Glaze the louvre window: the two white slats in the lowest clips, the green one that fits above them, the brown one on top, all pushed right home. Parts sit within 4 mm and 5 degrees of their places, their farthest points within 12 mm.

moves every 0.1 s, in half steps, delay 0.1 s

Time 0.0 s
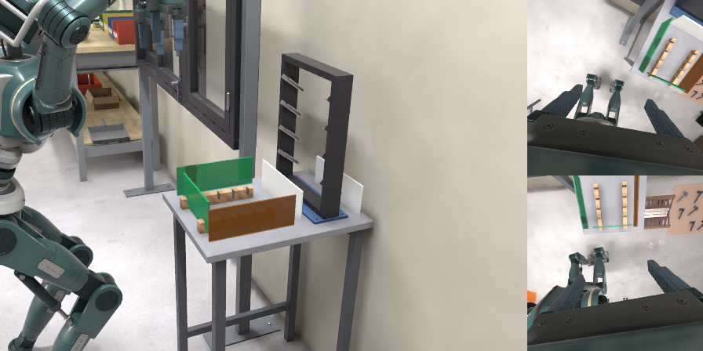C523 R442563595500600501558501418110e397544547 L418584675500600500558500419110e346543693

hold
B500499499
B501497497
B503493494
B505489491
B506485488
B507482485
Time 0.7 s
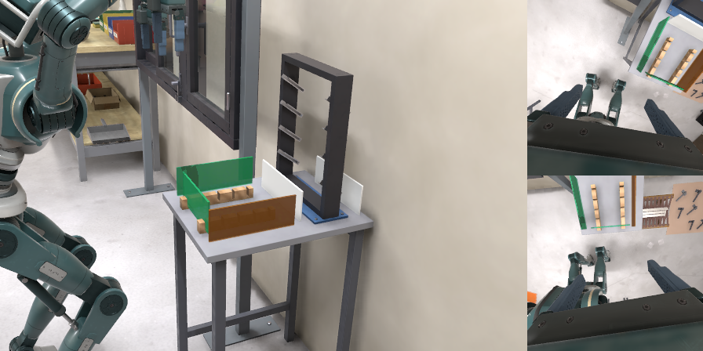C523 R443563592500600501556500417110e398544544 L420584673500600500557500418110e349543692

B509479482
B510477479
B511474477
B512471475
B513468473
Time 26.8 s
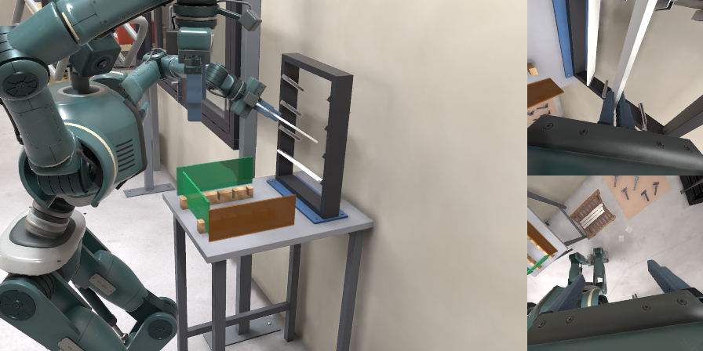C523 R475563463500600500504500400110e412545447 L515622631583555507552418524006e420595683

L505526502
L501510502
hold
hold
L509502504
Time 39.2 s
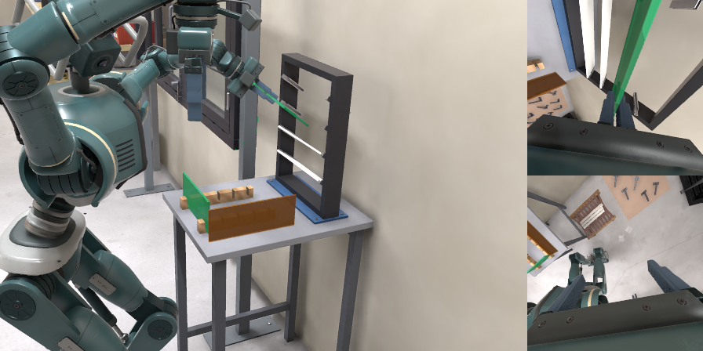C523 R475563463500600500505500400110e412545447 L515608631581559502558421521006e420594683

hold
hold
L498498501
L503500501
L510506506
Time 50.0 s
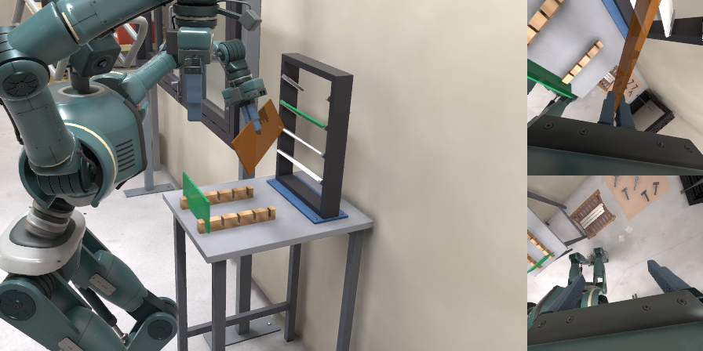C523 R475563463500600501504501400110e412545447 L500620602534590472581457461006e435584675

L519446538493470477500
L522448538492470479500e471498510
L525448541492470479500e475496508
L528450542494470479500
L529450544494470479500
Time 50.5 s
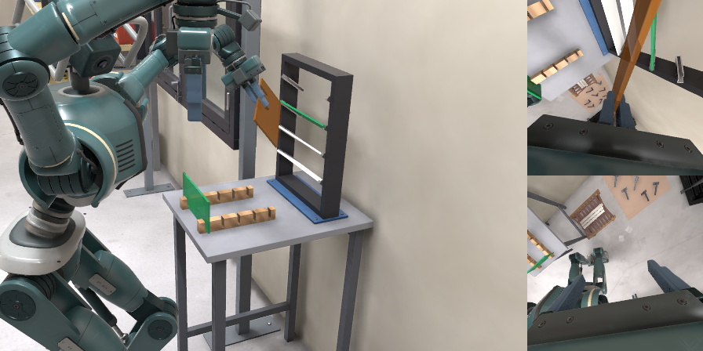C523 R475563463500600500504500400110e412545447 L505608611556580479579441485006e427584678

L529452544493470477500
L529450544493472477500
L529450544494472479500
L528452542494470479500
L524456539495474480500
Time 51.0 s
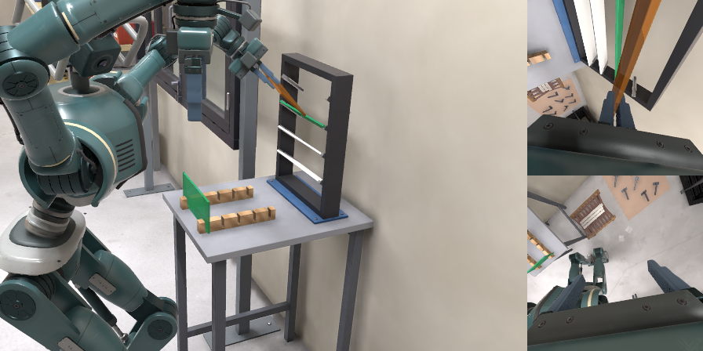C523 R475563463500600500504500400110e412544447 L514594625576565494565425512006e424584679

L517466529495480485500
L510478520497488490500
hold
L501494502501498497500
hold
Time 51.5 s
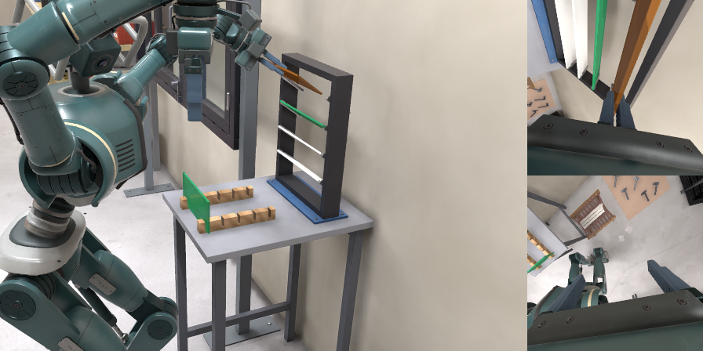C523 R476563463500600500504500400110e412544447 L519587631583556505553419524006e424584679

hold
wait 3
L496498497
hold
hold
L500496500
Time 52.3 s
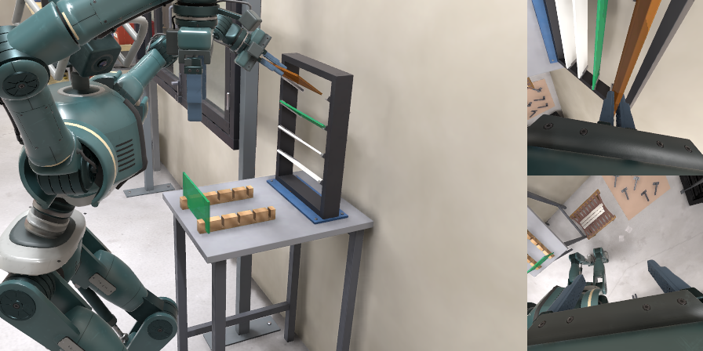C523 R476563463500600500504500400110e412544447 L518587631583556505553419525006e425584679

hold
L505500502501500497500
L514508506
L520512512501500497500
L520514512
L518512509
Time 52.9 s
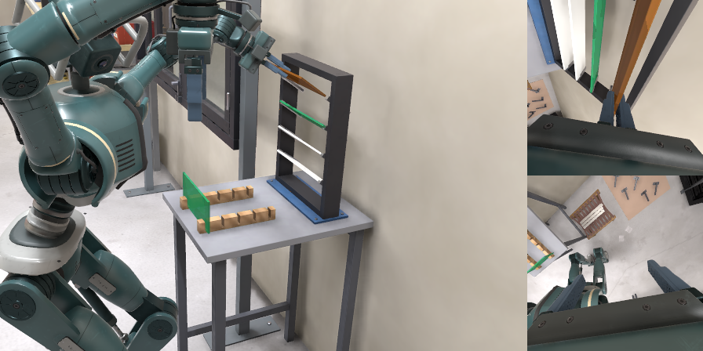C523 R476563463500600500504500400110e412544447 L522589633583555505552418524006e425585679

L517512507
L522514509e502498499
L536524518
L554538527
L563550531
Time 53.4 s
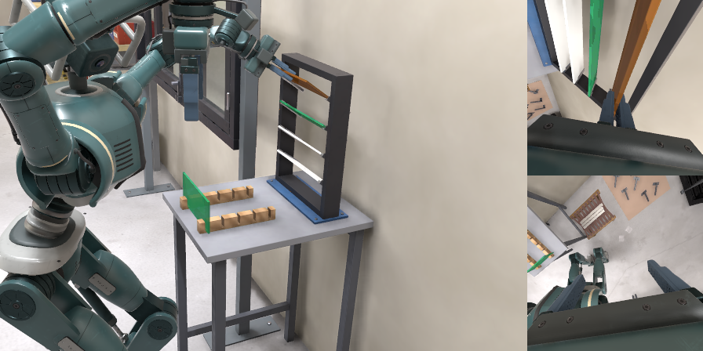C523 R474563463501600501505501400110e412544447 L525591634584555505552418524006e426585679

L563548531
L556542528
L547536523
L540530522
L537526520
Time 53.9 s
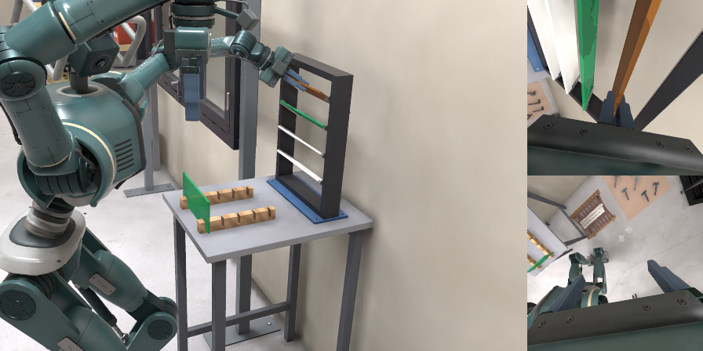C523 R475563463501600501505501400110e412544447 L536600640584555504552418524006e429587679

L534524519
L533524517
L534526519
L533524517
L534526519
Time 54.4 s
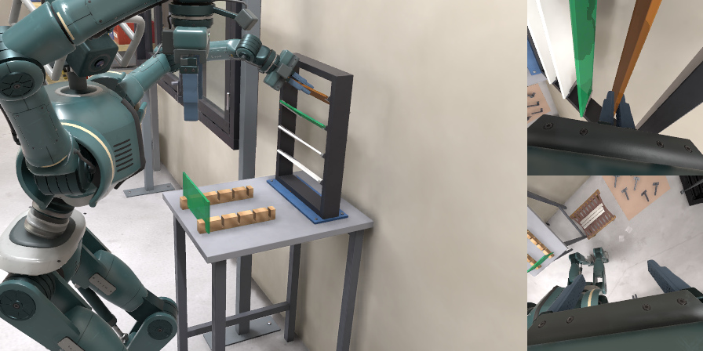C523 R474563463501600501505501400110e412544447 L539603641583555504552418524006e431588678

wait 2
L521514512
L510506506501500497500
L504500503
L502498499500500500512
hold
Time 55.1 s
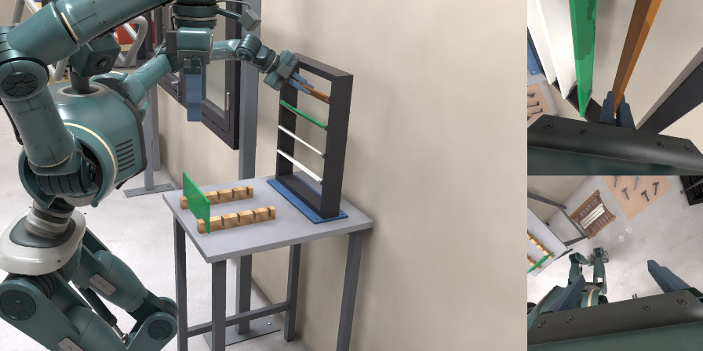C523 R475563463500600501504501400110e412545447 L539603641583555504552418524006e431588678

hold
hold
L496500500500500500522
L479486490
L459468480e480492505
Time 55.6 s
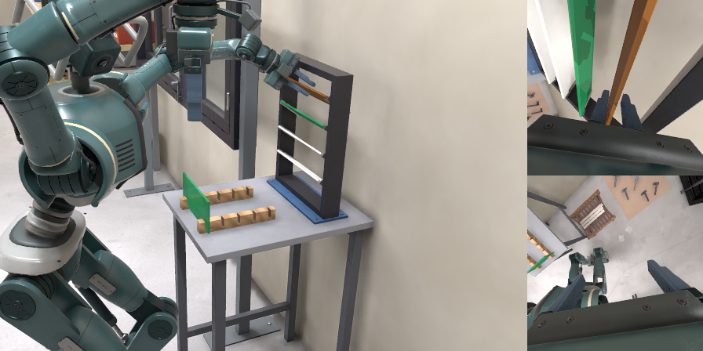C523 R475563463500600500504500400110e412544447 L539602641583555504552418524026e431588678

L442450473e475482504
L436438470500500500500
L441426472
L450424476
L461436481
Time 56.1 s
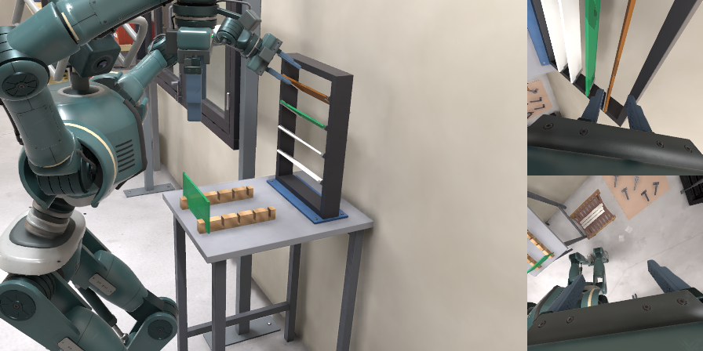C523 R475563463500600501505501400110e412545447 L525588634584555504552418524040e426584679

L473454487
L487478493
hold
hold
hold
hold
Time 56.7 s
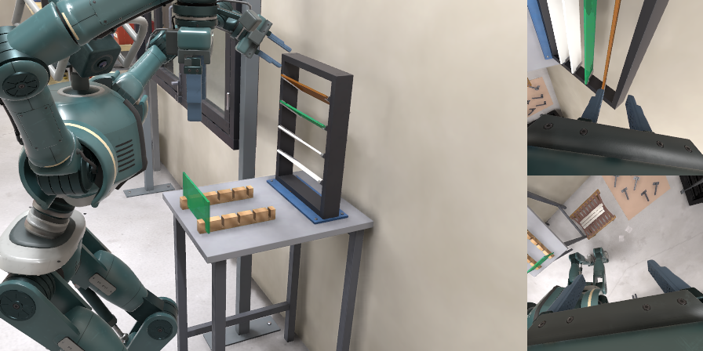C523 R475563463500600500504500400110e412545447 L519578631584555504552418524040e426580677

hold
L503502501
hold
hold
hold
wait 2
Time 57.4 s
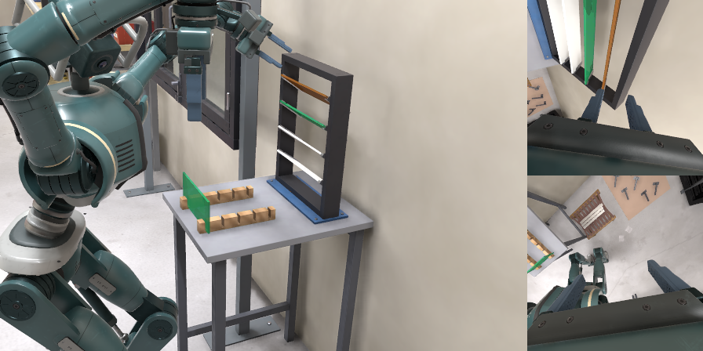C523 R475563463500600501504500400110e412545447 L519578631584555504552418524040e426580677

hold
hold
hold
hold
hold
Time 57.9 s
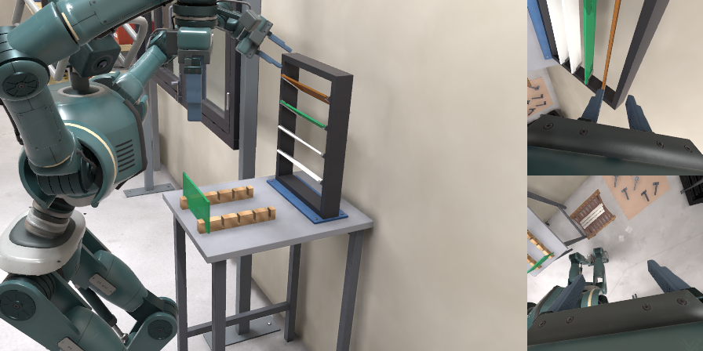C523 R475563463500600501504500400110e412545447 L519578631584555504552418524040e426580677

done
